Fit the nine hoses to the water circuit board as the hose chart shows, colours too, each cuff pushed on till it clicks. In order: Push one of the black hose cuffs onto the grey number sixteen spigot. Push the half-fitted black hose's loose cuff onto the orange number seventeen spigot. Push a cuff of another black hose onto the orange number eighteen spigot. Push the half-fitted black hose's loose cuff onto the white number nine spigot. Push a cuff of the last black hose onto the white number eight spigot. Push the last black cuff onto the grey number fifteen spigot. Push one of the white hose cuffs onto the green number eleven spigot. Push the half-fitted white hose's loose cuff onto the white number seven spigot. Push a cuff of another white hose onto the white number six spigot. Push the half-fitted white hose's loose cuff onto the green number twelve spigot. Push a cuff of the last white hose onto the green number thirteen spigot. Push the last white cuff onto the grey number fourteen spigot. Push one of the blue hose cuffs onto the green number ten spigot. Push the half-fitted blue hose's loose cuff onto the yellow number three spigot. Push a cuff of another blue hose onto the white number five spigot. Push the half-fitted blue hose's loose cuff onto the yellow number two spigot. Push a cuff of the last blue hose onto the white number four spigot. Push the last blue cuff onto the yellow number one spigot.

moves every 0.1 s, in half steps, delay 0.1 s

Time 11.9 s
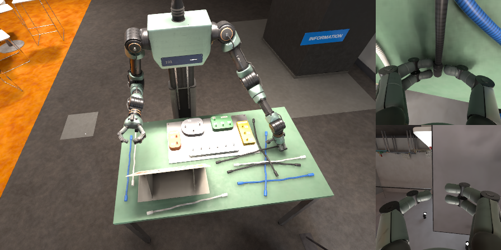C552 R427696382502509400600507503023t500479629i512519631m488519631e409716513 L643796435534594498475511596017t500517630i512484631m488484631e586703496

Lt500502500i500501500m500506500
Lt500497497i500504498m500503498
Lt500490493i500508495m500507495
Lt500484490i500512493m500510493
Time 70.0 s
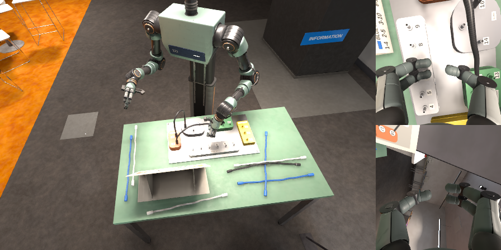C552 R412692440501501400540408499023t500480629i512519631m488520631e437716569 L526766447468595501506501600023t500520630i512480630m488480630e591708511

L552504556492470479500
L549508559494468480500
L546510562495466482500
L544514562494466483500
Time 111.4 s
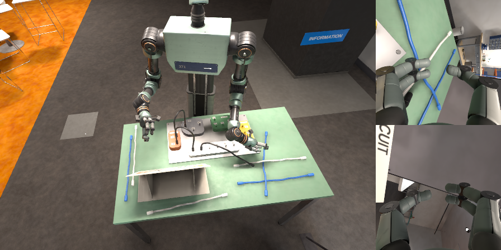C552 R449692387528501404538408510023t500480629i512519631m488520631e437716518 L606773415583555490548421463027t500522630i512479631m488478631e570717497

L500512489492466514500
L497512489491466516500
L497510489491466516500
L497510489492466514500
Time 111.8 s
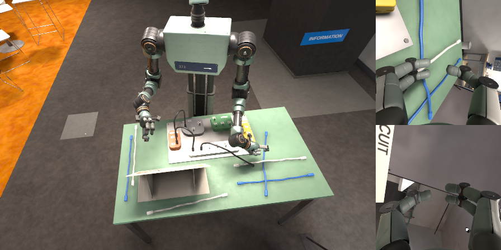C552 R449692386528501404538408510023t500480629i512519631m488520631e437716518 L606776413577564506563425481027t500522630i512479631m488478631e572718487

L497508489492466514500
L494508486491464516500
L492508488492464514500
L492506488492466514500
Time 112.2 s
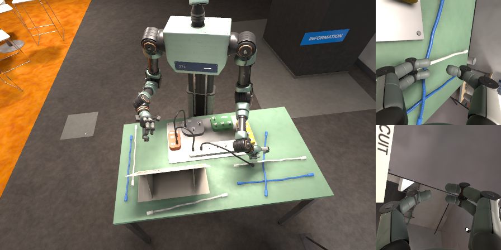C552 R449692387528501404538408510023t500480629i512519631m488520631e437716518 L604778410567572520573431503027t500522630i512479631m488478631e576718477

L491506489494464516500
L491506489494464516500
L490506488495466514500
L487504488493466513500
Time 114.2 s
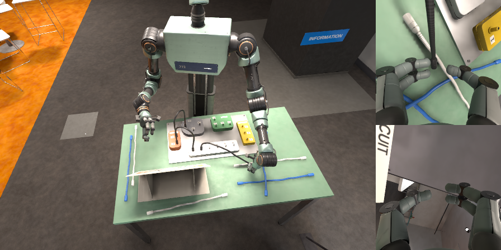C552 R449692387528501404538408510023t500480629i512519631m488520631e437716518 L589783400495590542547465581027t500522630i512479631m488478631e589708452

L500512503
L500526506499498499500
L499536507499496499500
L500538508499496499500
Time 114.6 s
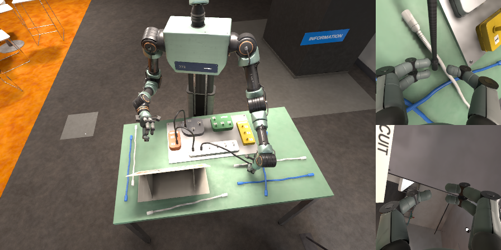C552 R449692387528501404538408510023t500480629i512519631m488520631e437716518 L589787400495591542546465581027t500522630i512479631m488478631e589708451

L499534507
L499526507
L499518504
L500512503
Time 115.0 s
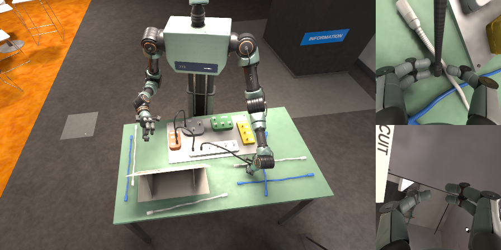C552 R449692387528501404538408510023t500480629i512519631m488520631e437716518 L589793401494591542545465582027t500522630i512479631m488478631e587708450

L500506503
hold
hold
hold
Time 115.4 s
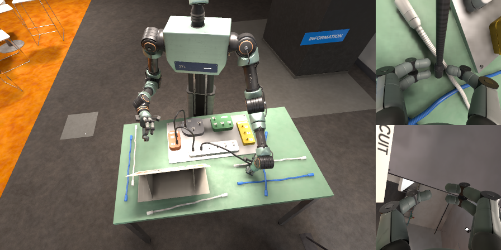C552 R449692387528501404538408510023t500480629i512519631m488520631e437716518 L589794401494591541545466582026t500522630i512479631m488480630e586708449

Lt500494500i500505500m500504501
hold
Li500505500m500504501
Lt500497500i500505500m500505500
Lt500498500i500505500m500505500
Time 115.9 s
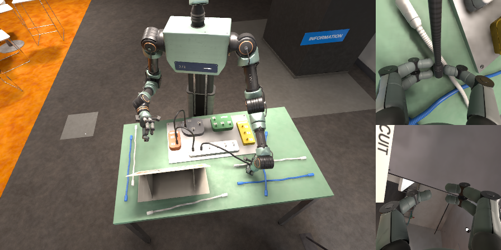C552 R449692387528501404538408510023t500480629i512519631m488520631e437716518 L588794401494591541545466582016t500517630i512484631m488483631e586708449

Lt500502500i500505500m500505500
Li500499500m500505500
Lt500497498i500502499m500501499
Lt500489494i500506496m500504497
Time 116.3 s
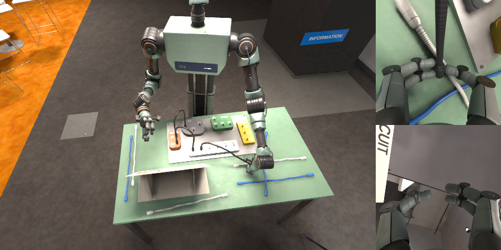C552 R449692387528501404538408510023t500480629i512519631m488520631e437716518 L589795401495591541545466582014t500519630i512486631m488488631e586708449

Lt500484490i500512493m500508494
L500494503t500485491i500512493m500510494
L499486501i500513493m500511494
L500472497t500486492m500512494
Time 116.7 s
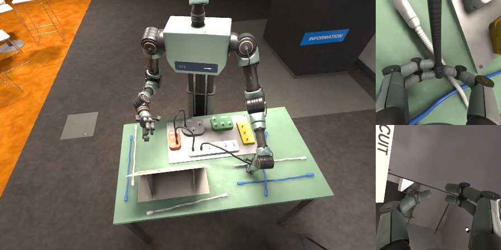C552 R449692387528501404538408510023t500480629i512519631m488520631e437716518 L589794401495591541545465582010t500515628i512487630m488488630e586708449

L500456494
L503450494
L501456496
L500466497
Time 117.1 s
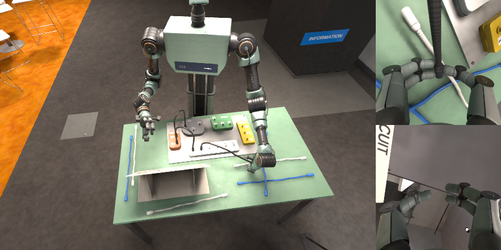C552 R449692387528501404538408510023t500480629i512519631m488520631e437716518 L589786400495591541545465582010t500515629i512487630m488488630e588709451

hold
hold
hold
hold
hold
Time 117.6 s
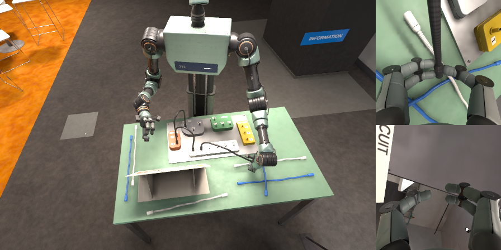C552 R449692387528501404538408510023t500480629i512519631m488520631e437716518 L589783399495591542545465582010t500515629i512487630m488488630e590708452

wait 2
L493496505497494503500
L485496508492488509500
L479496511489482515500
L476496514488480516500
L471494514485478519500
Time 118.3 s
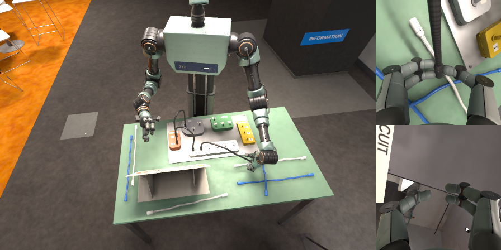C552 R449692386528501404538408510023t500480629i512519631m488520631e437716518 L586783400487592537541471587010t500515629i512487630m488488630e592709456

L468492517485476522500
L464490518485474525500
L463488520484474526500
L461486521483474525500
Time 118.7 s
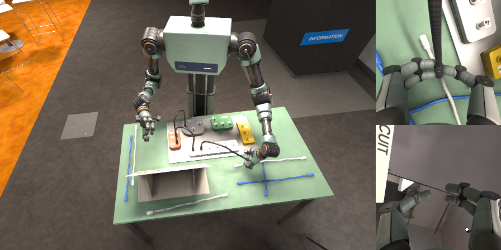C552 R449692387528501404538408510023t500480629i512519631m488520631e437716518 L579782403468592524529485595010t500515629i512487630m488488630e599709466

L461484521484474523500
L463484520485474525500
L464482521487474523500
L471482520488476522500
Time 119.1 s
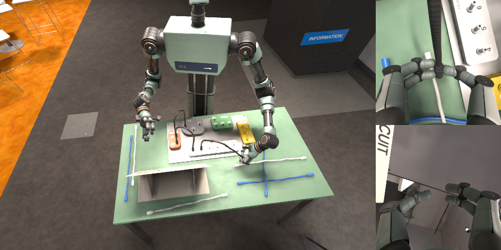C552 R449692387528501404538408510023t500480629i512519631m488520631e437716518 L571779406450587507512499599010t500515629i512487630m488488630e607707479

L475482518489478517500
L483486512491482513500
L488490510493486510500
L493494505
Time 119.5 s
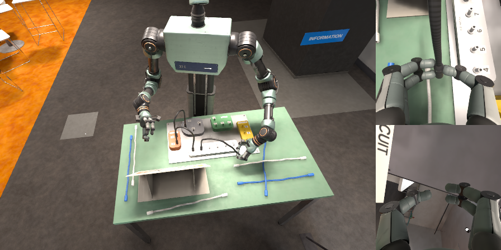C552 R449692387528501404538408510023t500480629i512519631m488520631e437716518 L566776409440580492496507600010t500515629i512487630m488488630e612704489

L497496503
L499498501499500501500
L500498503
hold
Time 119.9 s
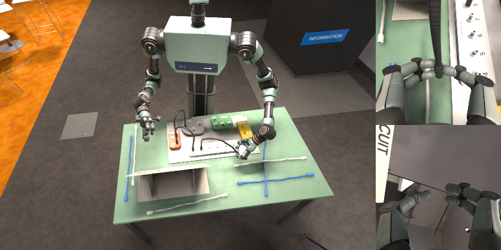C552 R449692386528501404538408510023t500480629i512519631m488520631e437716518 L565775409438578489493509599010t500515629i512487630m488488630e613703490

hold
B496495500
B489485500
B481474500
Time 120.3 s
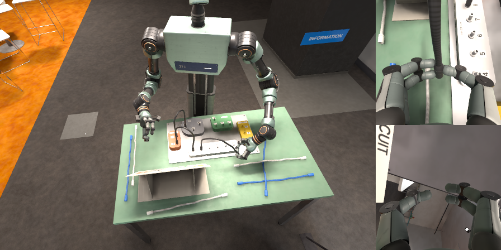C552 R449692387528501404539408510023t500480629i512519631m488520631e436716518 L565775410438578489493509599010t500515629i512487630m488488630e613703491

B474464500
B467455500
B463450500
B460446500
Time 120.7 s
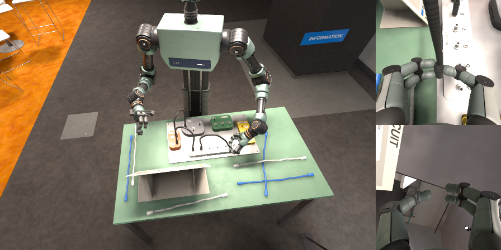C552 R437692399528501404538408510023t500480629i512519631m488520631e424716531 L553775422438578489493509599010t500515629i512487630m488488630e602703503

B460445500
B463448500
B464451500
B470459500
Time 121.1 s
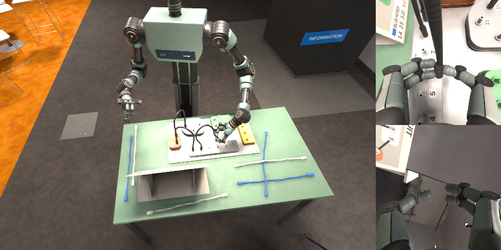C552 R418692419528501404538408510023t500480629i512519631m488520631e406716550 L534775442438578489493509599010t500515629i512487630m488488630e582703522

B475466499
B482475499
B490486500
hold
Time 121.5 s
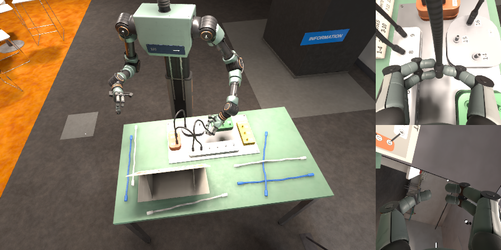C552 R404692433528501404538408511023t500480629i512519631m488520631e393716563 L520774455438578488493509599010t500515629i512487630m488488630e570703535

hold
hold
hold
L496496504
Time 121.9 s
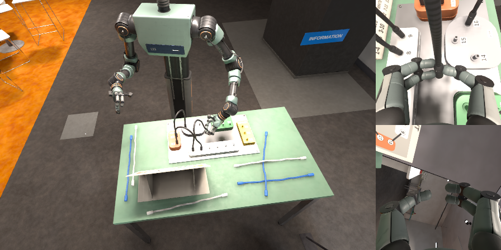C552 R405692432528501404539408510023t500480629i512519631m488520631e392716564 L521775455438578489493509599010t500515629i512487630m488488630e569703536

hold
hold
hold
hold
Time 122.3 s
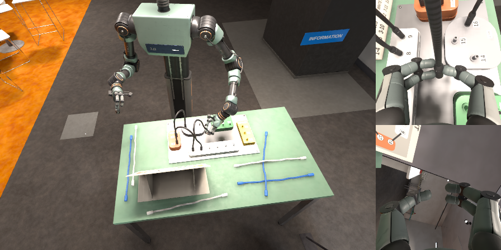C552 R404692433528501404538408510023t500480629i512519631m488520631e392716564 L520775456438578489493509599010t500515629i512487630m488488630e569703536

hold
hold
L493498505497494506500
L488500508495488509500
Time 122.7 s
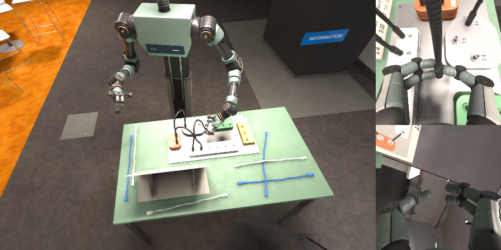C552 R404692432528501404538408510023t500480629i512519631m488520631e392716564 L520775455438578489493509599010t500515629i512487630m488488630e569703536

L482502511492482514500
L478500509491480516500
L475500509489476520500
L472500510488474519500
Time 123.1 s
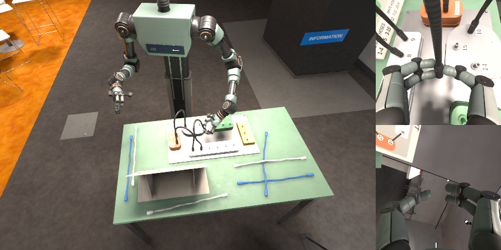C552 R404692432528501404538408510023t500480629i512519631m488520631e392716564 L517775456433571478481512597010t500515629i512487630m488488630e569703541

L472498512488470519500
L472496512488470519500
L474494514489470520500
L474492514491470519500
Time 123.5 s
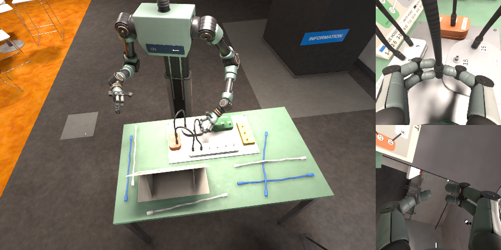C552 R404692432528501404538408510023t500480629i512519631m488520631e392716564 L511775458431559459460516591010t500515629i512487630m488488630e565703551

L474490514492468517500
L472490512492468517500
L472488512492468517500
L471488514492468514500
